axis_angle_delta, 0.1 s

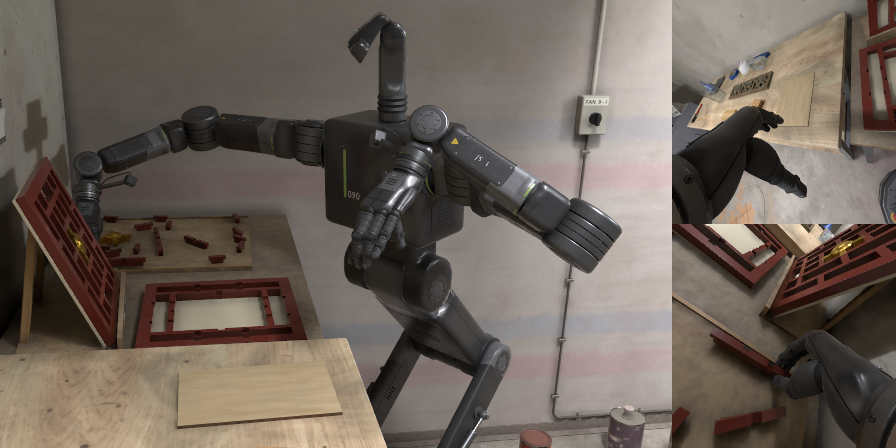R 456 -530 882, 0 0 -100, 61 80 0, 7, tips 15 35 124, 23 57 125, 7 58 125, -10 41 61, -21 40 55. L 338 253 1081, 0 0 -100, -100 0 0, 96, tips 15 12 123, 21 -106 124, 4 -106 125, -13 -107 122, -28 -104 102. Base. Camera 1240 1021 1497, -69 -66 -30, -70 72 2

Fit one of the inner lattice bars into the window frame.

right position: -0.7 0.8 2.4; rotation: 0.06 0.03 1.00 0.3; gripper: 0.0; thumb: 0.1 1.4 -0.5; index: -0.1 -0.8 -0.3; middle: -0.1 -0.7 -0.3; ring: 0.0 0.1 -0.3; little: 0.0 0.0 -0.1
left position: 0.0 0.0 0.0
base: 0.0 0.0 0.0
